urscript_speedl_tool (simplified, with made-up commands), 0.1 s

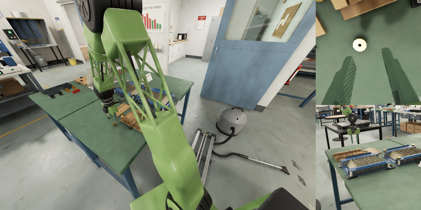R -323 552 559, 0 100 0, 80 0 -60, 40. Base. Camera 628, 0 60 80, 100 0 0

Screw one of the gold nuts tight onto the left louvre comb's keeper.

speedl(in_tool([-0.009, -0.027, -0.002, -0.03, -0.07, -1.47]), a=5)
rq_move(157)
set_base([0.000, 0.000, 0.00])
